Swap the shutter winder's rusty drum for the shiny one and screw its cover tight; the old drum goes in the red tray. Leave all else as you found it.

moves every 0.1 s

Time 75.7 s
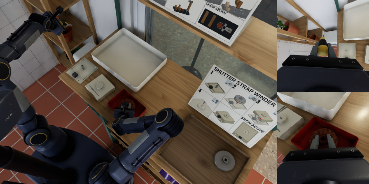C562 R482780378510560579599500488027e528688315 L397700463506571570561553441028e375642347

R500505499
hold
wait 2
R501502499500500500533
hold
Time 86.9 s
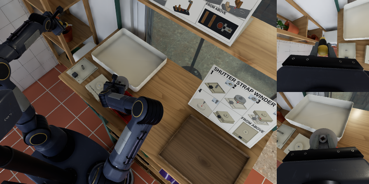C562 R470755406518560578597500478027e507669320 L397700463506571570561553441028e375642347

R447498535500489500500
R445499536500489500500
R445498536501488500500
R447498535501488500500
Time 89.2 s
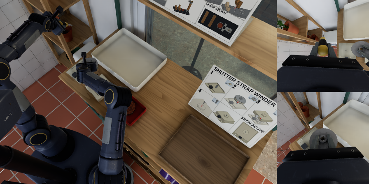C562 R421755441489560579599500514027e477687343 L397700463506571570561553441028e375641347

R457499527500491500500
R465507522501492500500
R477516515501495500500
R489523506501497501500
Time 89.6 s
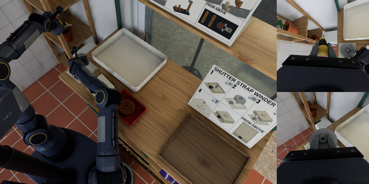C562 R407758451481561577597499524027e465700348 L397700463507571570561553441028e375641347

R496527501
R500525498
R501520498
R501511498
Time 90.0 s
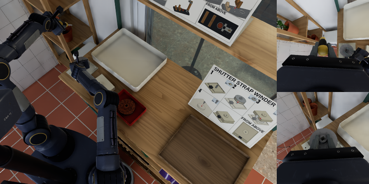C562 R405770452479560577597500526027e463707349 L397700463506571570561553441028e375641347

R501505498
hold
hold
hold
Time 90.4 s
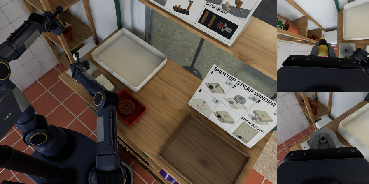C562 R405772452480560577597500526027e463708349 L397700463506571570561553441028e375641347

R501502498
R501506498
R501512499
R500514499
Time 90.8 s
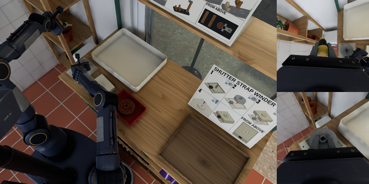C562 R406776452480560577597500526027e462709349 L397700463506571570561553441028e375641347

R500514498
R500511498
R501506498
R500503498
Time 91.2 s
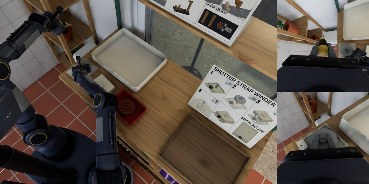C562 R406780452480560577597500526027e461713350 L397700463506571570561553441028e375641347

hold
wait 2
R500501498500500499533
hold
hold
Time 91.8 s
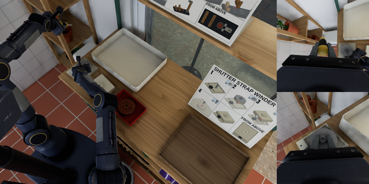C562 R406780452480560577597500526033e461713350 L397700463506571570561553441028e375641347

hold
hold
hold
hold
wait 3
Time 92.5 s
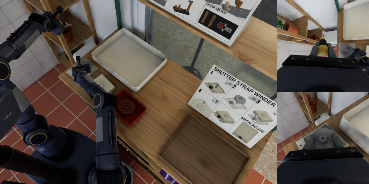C562 R405781452480560577597499526060e461713350 L397700463506571570561553441028e375641347

R501491498
R501482498
R504472494
R509466488501500500500
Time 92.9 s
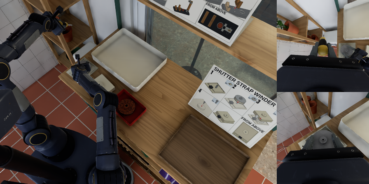C562 R406776452480560577597499526060e463708349 L397700463507571570561553441028e375641347

R519467475502501501500
R528475462503502501500
R534481454503502501500
R537485451503502501500
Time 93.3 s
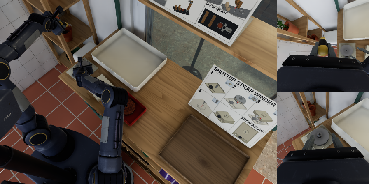C562 R416763437481557580597499524060e477690344 L397700463507571570561553441028e375641347

R538491451503501501500
R537496450503501501500
R537500450503502501500
R535503452503502501500
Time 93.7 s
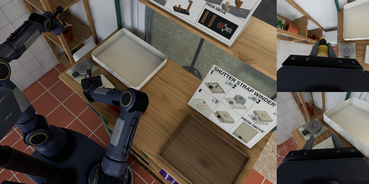C562 R431761416482553583598499522060e497684336 L397700463506571570561553441028e375642347

R528503462503501501500
R519502475502501501500
R510502487
R503500495
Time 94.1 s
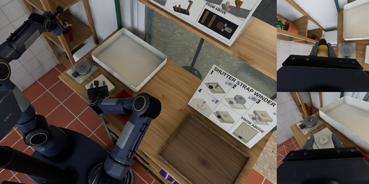C562 R440762405483550585598500520060e507685331 L397700463506571570561553441028e375642347

hold
hold
hold
R500506503
R498514508
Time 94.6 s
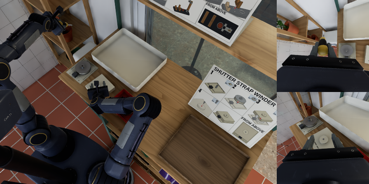C562 R439763405483550585598500520060e507686332 L397700463506571570561553441028e375642347

R497524514
R496529517
R497529514501500500500
R498523509
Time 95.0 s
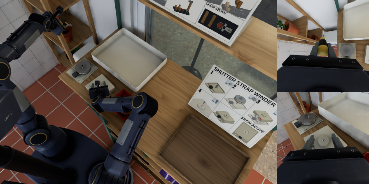C562 R438774412483550585598500520060e505697338 L397700463506571570561553441028e375642347

R500516503
R500509500
R500504499
hold
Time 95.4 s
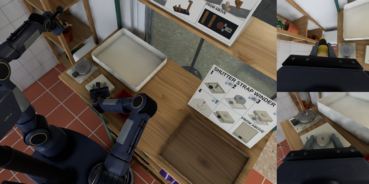C562 R438779413483550585598500520060e505702339 L397700463506571570561553441028e375641347

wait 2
R500499498500500500460
R500499498500500500460
R500499499500500500460
hold
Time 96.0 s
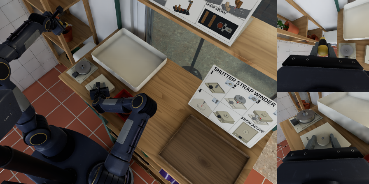C562 R438779413483550585598500520045e505702339 L397700463506571570561553441028e375642347

R501499499500500500460
R501499498500500500490
R500499498500500500490
R500499499500500500490
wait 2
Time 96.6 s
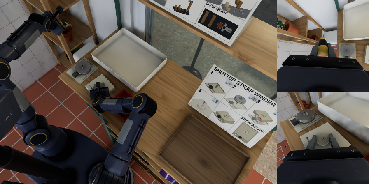C562 R438779413483550585598500520044e505702339 L397700463506571570561553441028e375642347

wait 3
R500495499
R500490499
R500480498
R501471498
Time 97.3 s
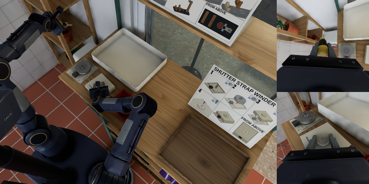C562 R438775413483550585598500520044e505698338 L397700463506571570561553441028e375642347

R501464499
R500463499
R499463500
R497466501
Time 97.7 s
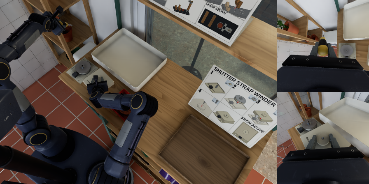C562 R438760413483550585598500520044e504686333 L397700463506571570561553441028e375641347

R496475503
R495483504501499500500
R497492503
hold
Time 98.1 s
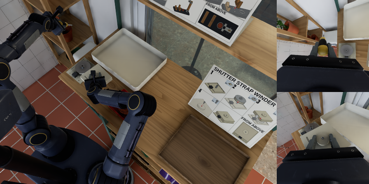C562 R436753415482550585598500521044e502680331 L397700463506571570561553441028e375642347

hold
hold
hold
R494499506500499500500
R485499516
